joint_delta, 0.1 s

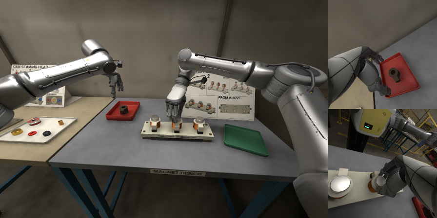R joints 97 60 -74 91 143 -90 -77, 579 -171 94, -1 -1 -100, -67 75 0, 30, tips 15 26 134, 26 73 135, 7 72 135, -11 43 67. L joints 96 45 -67 81 73 -77 50, 796 109 160, 0 0 -100, -99 14 0, 89, tips 10 2 134, 26 -104 135, 7 -104 135, -11 -44 71. Torso joints 525. Camera 146 -19 390, 86 -18 -48, -20 -98 0

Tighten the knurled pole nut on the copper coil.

R523585453609465702727485t502525493i498489497m499490496r500500497 L501500500499500500499501t500500500i500500500m500500500r500500500 T499
